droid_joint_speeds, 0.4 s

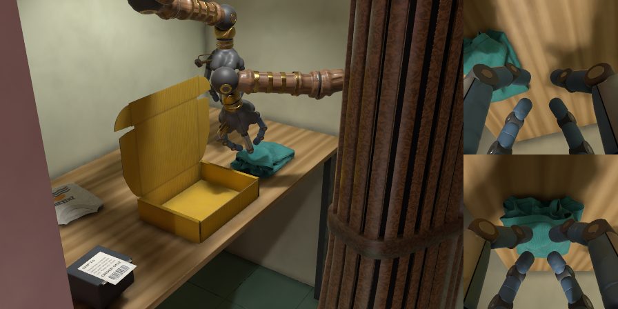R joints -10 24 -59 83 -1 -112 81, 491 103 117, 21 -39 -89, 92 -22 31, 35, tips 0 -28 178, 28 0 177, 0 27 177, -27 0 177. L joints 30 73 -107 88 73 -74 -63, 686 87 218, 0 0 -100, 60 80 0, 44, tips 0 32 179, 32 0 179, 0 -32 179, -31 0 179. Torso joints 595. Base. Camera -875 864 829, 80 -41 -43, -46 -89 -1

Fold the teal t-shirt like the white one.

[0.25, -0.12, 0.07, 0.44, 0.19, -0.06, -0.16, 0.78, 0.000, 0.000, 0.000, 0.000, 0.000, 0.000, 0.000, 0.000, 0.000, 0.000, 0.000, 0.000, 0.00, 0.00, 0.00, 0.00, 0.00, 0.00, 0.00, 0.77, 0.000, 0.000, 0.000, 0.000, 0.000, 0.000, 0.000, 0.000, 0.000, 0.000, 0.000, 0.000, -0.003, 0.000, 0.000, 0.000]
